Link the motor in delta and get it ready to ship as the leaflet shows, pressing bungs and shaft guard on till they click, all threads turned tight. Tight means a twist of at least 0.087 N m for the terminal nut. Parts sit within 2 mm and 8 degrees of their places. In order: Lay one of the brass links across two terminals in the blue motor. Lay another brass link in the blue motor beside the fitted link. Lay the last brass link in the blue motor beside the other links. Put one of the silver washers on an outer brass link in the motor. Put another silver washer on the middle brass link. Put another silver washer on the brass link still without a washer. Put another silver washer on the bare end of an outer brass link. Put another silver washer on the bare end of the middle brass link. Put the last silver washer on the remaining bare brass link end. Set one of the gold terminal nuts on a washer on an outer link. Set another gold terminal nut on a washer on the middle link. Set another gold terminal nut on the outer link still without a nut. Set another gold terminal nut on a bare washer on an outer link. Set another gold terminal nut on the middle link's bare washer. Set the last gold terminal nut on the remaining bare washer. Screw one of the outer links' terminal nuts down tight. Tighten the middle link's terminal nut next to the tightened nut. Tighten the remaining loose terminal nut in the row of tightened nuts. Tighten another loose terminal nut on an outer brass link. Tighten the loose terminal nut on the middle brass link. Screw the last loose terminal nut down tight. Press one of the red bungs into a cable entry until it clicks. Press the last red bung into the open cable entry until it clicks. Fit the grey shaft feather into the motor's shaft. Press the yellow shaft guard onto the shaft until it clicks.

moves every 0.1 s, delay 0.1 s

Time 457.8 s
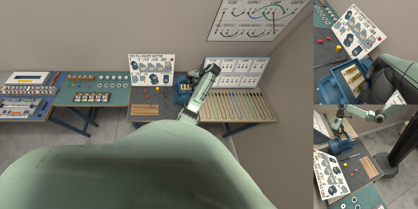C562 R571681396502600491463509593004t522540628i524573630m508553590r486549579e541638302

R500501500497516499500
R500500500497515499500
R500501500497512499500
R500502500498508499500
R500502500499504499500
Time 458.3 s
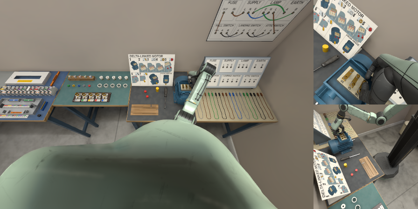C562 R571681395501599485492515599004t522540628i524573630m508553590r486549579e537641301

hold
hold
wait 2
Rt500503500i500497500
Rt500504500i501495500
hold
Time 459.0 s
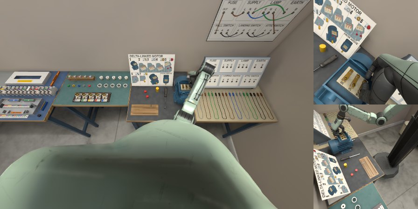C562 R571681395501599484496516599003t522540628i524572630m508553590r486549579e537641302

Rt500503500i501495500
Rt500503500i500495500
Rt500499500i499500500
Rt501509495i502491494m500500498r500500498
Rt503518489i504483488m500499496r500500496
Rt504524485i505478484
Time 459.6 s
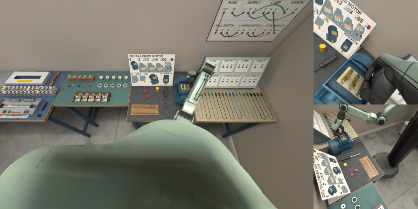C562 R571682395501599484496516599000t522544628i525567631m508553589r486549578e537641301

Rm500500496r500500497
Rt503525485i505476484m500500496r500500497
Rm500500496r500501497
Ri505476483m500500496r500501497
Rt504525484m500500496r500501497
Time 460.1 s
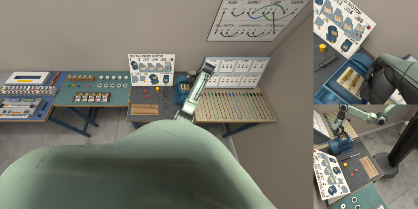C562 R571681395501599484496516599000t522544629i525567631m508552582r486549573e537641302

hold
Rm500500497r500501497
hold
Rm500501498r500501498
hold
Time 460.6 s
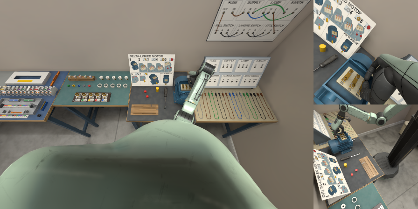C562 R571681395501599484496516599000t522544629i525567631m508553577r486551568e537641301

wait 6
R500501500500506500500
R500501499500512500500
R501501499500514500500
R501501499500514500500
R501501499500514500500
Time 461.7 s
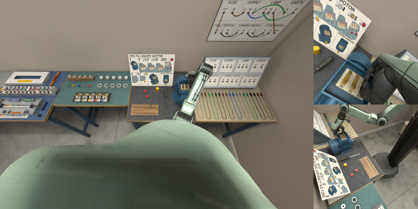C562 R571681395499599484510516598000t522544629i525567631m508553577r486551568e535642301

R500501499500514500500
R500501499500514500500
R500501499500514500500
R500501499500514500500
R500501499500514500500
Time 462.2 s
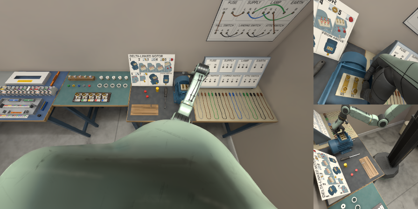C562 R571681395494599485534516593000t522544629i525567631m508553577r486551568e532644299

R500501499500514500500
R500501499500514499500
R501501499500514499500
R501501498500514500500
R501501498500514500500
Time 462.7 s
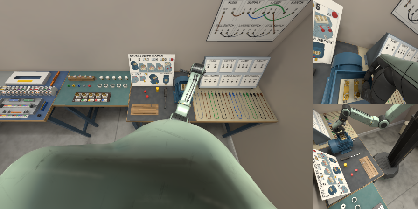C562 R571681395491599488557515581000t520544629i525567631m508553577r486551568e530645299

R500501498499515500500
R500501498499515500500t507526482m500501499r500501499
R500501499500514500500
R500501499500514500500
R499501499500513500500
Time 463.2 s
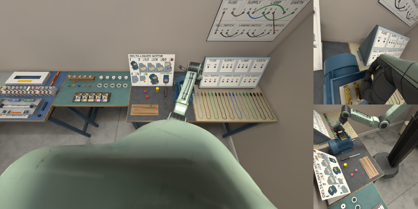C562 R571681395488599490576515563000t520544630i525567631m508554576r486552567e528644301

R499501499500508500500
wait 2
Rt506520487i503482488
Rt502507497i501493497
Rt500499500i499500500
Ri500501500
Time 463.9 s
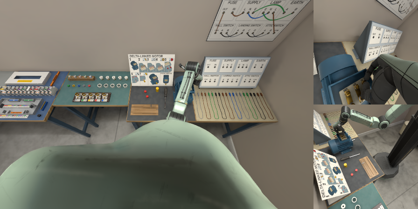C562 R571681394487599492583515553000t520544630i525567631m508554576r486552567e527644302

Rt500498500
Ri500502500
Rt500496500i499504500
Rt501496500i499506500m500499504r500498503
Rt502498500i499504500m500498508r500497507
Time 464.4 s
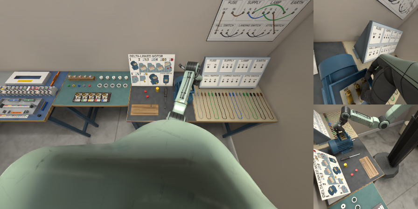C562 R570682394487599492583516553002t519541630i525570631m508554576r486552567e527644301

Rt502500499m500498509r501497508
Rm500500508r501498507
Rm500500506r500500506
Rt501500500m500500503
Ri500499500m500500502
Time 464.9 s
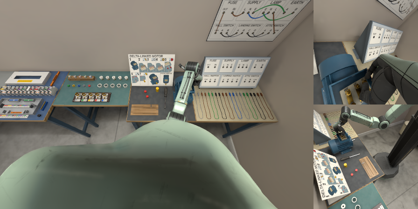C562 R570682394487599492583516553004t521540629i524573631m508552588r487548578e527644301

Rr500500501
R500499500
R500494500
R499489500500498500500
R498491499501492499500
R496496498502487499500
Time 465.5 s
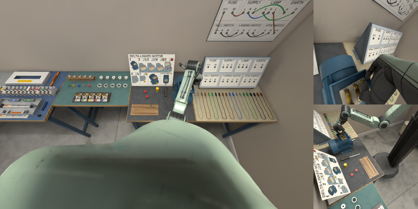C562 R570679394487599492582515556004t522540629i524573631m508552589r486549580e527644302

R495499498502484500500
R495500498502483500500
R495500498503483500500
R494500497503482500500
R494500497502482499500
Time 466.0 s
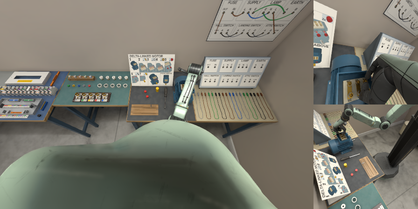C562 R567678393491599493560511579004t522540629i524573631m508552589r486549580e527647297

R494500498503483499500
R494500498503483500500
R495500497502482500500
R495500497502482500500
R495500498503483500500
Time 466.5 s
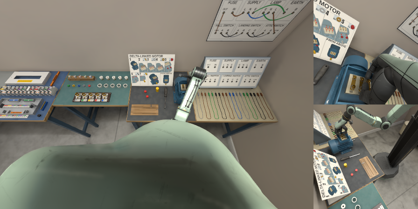C562 R564678392495600495530507595004t522540629i524573631m508552589r486549580e528649292

R494500498503483500500
R494500497503483500500
R494500497502482500500
R495500497502482500500
R495500498503483500500
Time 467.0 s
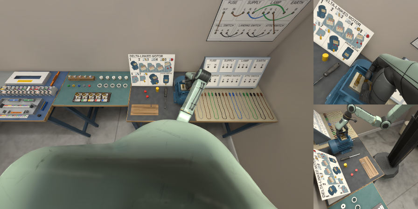C562 R561678391497600498496502600004t522540629i524573631m508552589r486549580e530650291

R495501498503483500500
R494500497502482500500
R495499497502482500500
R495500498502483500500
R495500498502484500500
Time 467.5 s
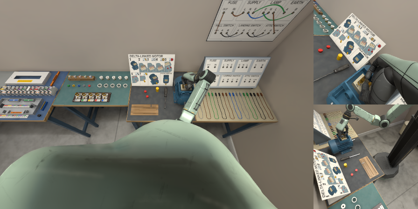C562 R558678390498600502463497593004t522540629i524573631m508552589r486549580e533648291

R496502498502487500500
R497502499502490500500
R498505499500494500500
R499507499500498500500
R500506500
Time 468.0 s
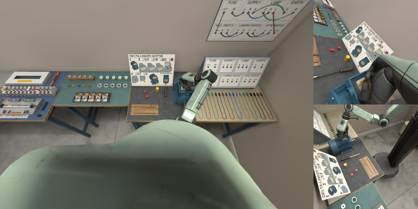C562 R556680389497600504446495584004t522540629i524573631m508552589r486549580e535647293

hold
hold
hold
Rt500503500i500496500
Rt500505500i501494500
hold
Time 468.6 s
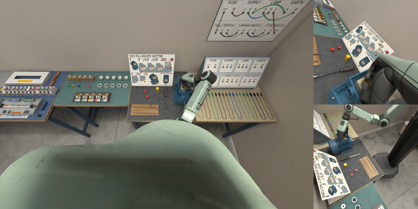C562 R557681389497600505446495584001t522541629i524571631m508552589r486549580e535647293

Rt500504500i501494500
Rt500500499i500498499
Rt500502498i500496497m500500498r500500498
Rm500500496r500500496
Rt501504498i501496498
Rm500500496r500500496
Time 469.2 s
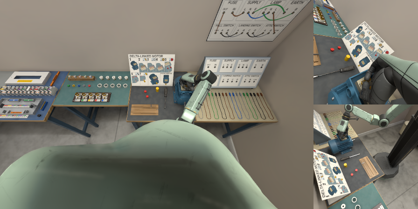C562 R557681389497600505446495584000t522543628i525567631m508552587r486549578e535647293

Rm500500496r500500497
Rm500500496r500500497
Rm500500496r500501497
hold
Rm500501497r500501497
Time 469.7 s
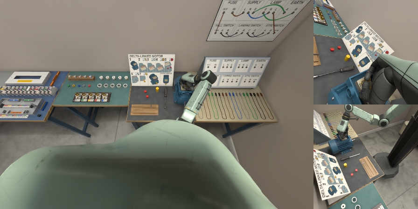C562 R557681389497600505446495584000t522543628i525567631m508552581r487549572e535647293

hold
hold
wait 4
Rt500501499i500499499m500500502r500500501
Rt500496500i501504500m500500503r500499503
Rt499496500m500500504
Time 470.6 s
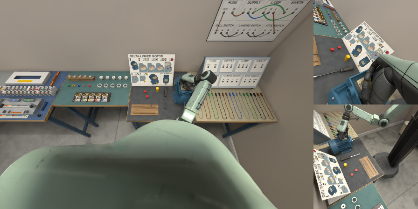C562 R557681389497600505446495584000t522543628i525567631m508553579r486550570e535647293

Rt495497500i505503500r500499503
Rt491501500i508499500m500500503r500500503
Rt490504500i509496500
Rt493506500i505495500m500500502r500500502
Rt499506500i501495500
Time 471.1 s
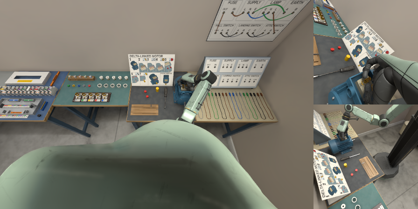C562 R556681389497600505446495584000t513542628i534568631m508553584r486549575e535647293

Rt503506500i497494499m500500501r500500501
Rt505506499i496493498m500500501r500500501
Rt504504499i496496498
Rt504503499m500500501r500500501
Rt505502498
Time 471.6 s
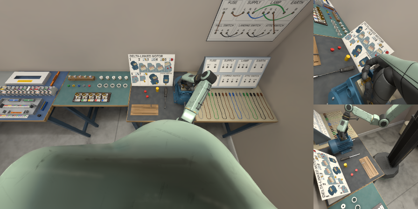C562 R556681389497600505446494584000t514547629i532564631m508553585r487549576e535647293

R500501500t506502498i497497498
Rt506502498i496497498m500500501
Rt506503498i495498498
Rt507503498
Ri497497498
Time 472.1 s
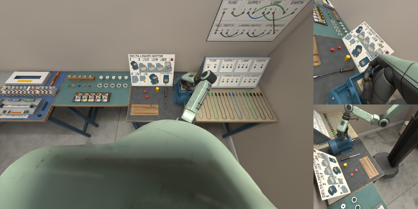C562 R556680389497600505446494584000t519544629i527566632m508553586r486549577e535647293

Rt505504498
Rt502499499i499501499r500500501
Rt501496500i499505500
Rt500495500
Rt497496500i503504500
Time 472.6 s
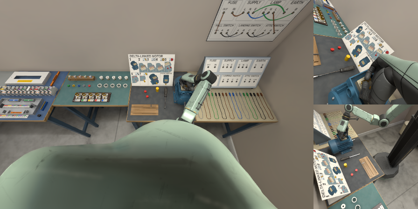C562 R556681389497600505446495584001t523542629i524569631m508553586r486549577e535647293

Rt492500500i507500500
Rt489504500i510496500
Rt490506500i508495500
Rt496506500i503494500
Rt501506499i499494499
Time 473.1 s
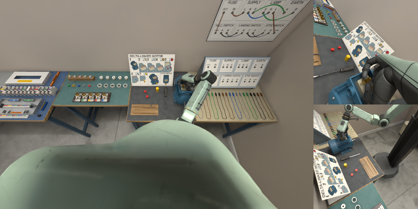C562 R556681389497600505446495584000t512544629i535567631m508553586r486549578e535647293

Rt504506499i496493498
Rt505504499i496495498
hold
Rt505502499i497497498
Rt506502498i497497498
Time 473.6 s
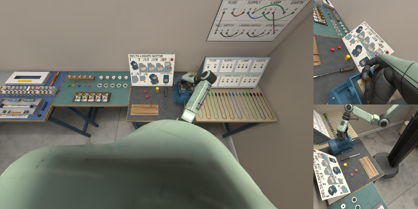C562 R556681389497600505446494584000t514547629i532564631m508553586r486549578e535647293

Rt507502498i496498498
Rt507502498i496498498
Rt507503497i496497497
Ri496497498
Rt505504498
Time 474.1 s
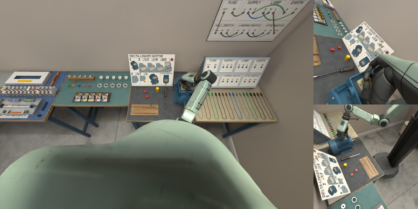C562 R556681389497600505446494584000t521544628i527567632m508553586r486549578e535647293

Rt502499500i498501499
Rt501497500i499503500
Rt501495500i500505500
Rt498496500i501504500
Rt494498500i506501500
